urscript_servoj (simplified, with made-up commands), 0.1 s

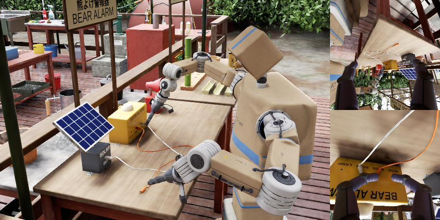R joints 114 59 -110 110 -69 -15 58, 483 -400 95, 48 -7 -88, 17 99 1, 26, tips 0 -21 130, 0 21 131. L joints 75 75 -59 114 -60 31 -27, 377 252 161, 16 -76 -63, 98 21 0, 126, tips 0 75 146, 0 -74 147. Torso joints 415. Base. Camera 416 1303 811, -1 -93 -35, -100 2 -1
right: servoj([1.9984, 1.0355, -1.9265, 1.9123, -1.2095, -0.2585, 1.0086])
right: rq_move(203)
right: set_thumb([0.000, -0.021, 0.130])
right: set_index([0.000, 0.021, 0.131])
left: servoj([1.3108, 1.3150, -1.0363, 1.9962, -1.0466, 0.5465, -0.4696])
left: rq_move(0)
left: set_thumb([0.000, 0.075, 0.146])
left: set_index([0.000, -0.074, 0.147])
set_torso([0.415])
set_base([0.000, 0.000, 0.0000])

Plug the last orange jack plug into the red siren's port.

right: servoj([2.0245, 0.9993, -1.9392, 2.0132, -1.1853, -0.2422, 1.0071])
right: set_thumb([0.000, -0.022, 0.130])
left: servoj([1.3133, 1.3129, -1.0360, 1.9941, -1.0496, 0.5463, -0.4690])
set_base([0.000, 0.000, -0.0002])
